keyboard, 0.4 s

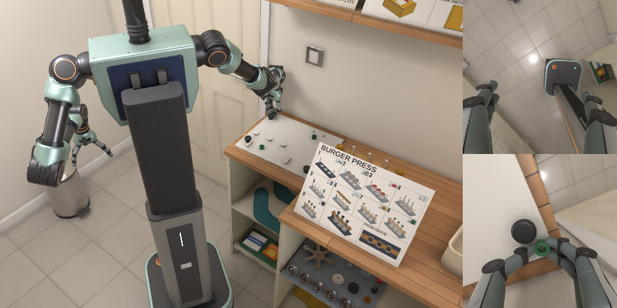R 188 1178 1653, 0 100 0, -53 0 85, 14, tips 0 -15 145, 12 16 147, -12 17 146. L -618 1077 1210, 0 100 0, 96 0 29, 126, tips 0 75 145, 12 -74 147, -12 -74 147. Base. Camera 1203, -2 66 75, 100 3 0

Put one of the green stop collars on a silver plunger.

R> r12 e1 x14 index 0 -1 -1 middle 0 -2 -1
